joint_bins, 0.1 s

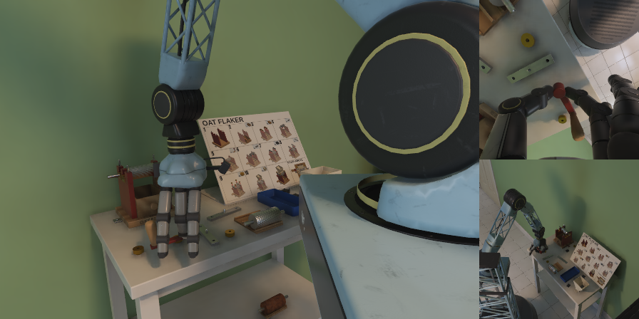R joints 52 31 8 130 -12 20 -126, 400 -347 856, 0 -1 -100, -4 100 -1, 16, tips 0 -21 175, 30 98 175, 0 18 178, -30 98 175. Torso joints 506. Base. Camera 216 295 1155, 9 -97 -22, -100 -9 -4

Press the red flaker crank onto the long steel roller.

128 127 128 128 128 129 128 2 128 128 128 128 126 128 128 128 128 128 127 128 128 128 128 128
